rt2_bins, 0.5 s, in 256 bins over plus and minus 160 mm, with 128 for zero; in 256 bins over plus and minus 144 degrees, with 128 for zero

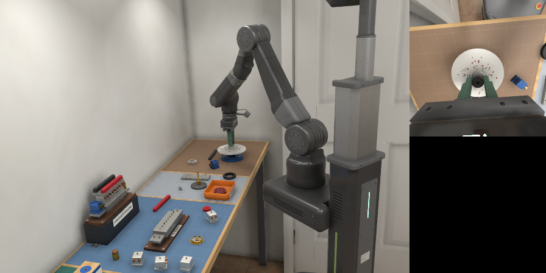R 553 -5 83, 0 0 -100, -65 76 0, 27. Camera -888 990 688, 82 -48 -31, -53 -85 -7

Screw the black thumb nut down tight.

0 128 128 128 128 128 75 254
